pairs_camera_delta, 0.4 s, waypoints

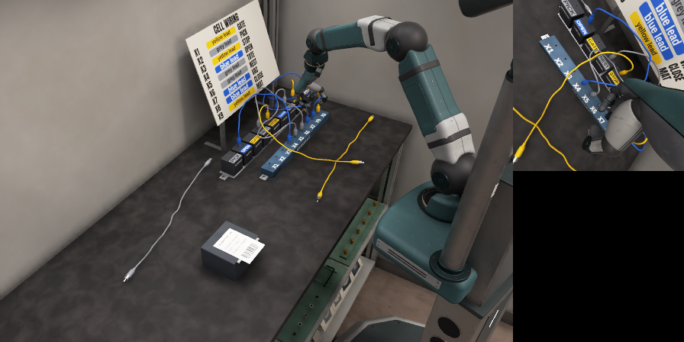R 201 -219 1612, 51 73 46, -79 18 59, 17, tips 17 25 107, 17 69 108, 6 43 74. Base. Camera 1027, 0 -77 -63

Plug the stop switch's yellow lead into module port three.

position x=+26 y=+21 z=-13 rotation rx=-11.4 ry=-15.4 rz=-22.6 grip=+1 thumb thumb_x=+0 thumb_y=+0 thumb_z=+0 middle middle_x=+0 middle_y=+0 middle_z=+0 | base forward=+0 left=+0 turn_left=-0.1
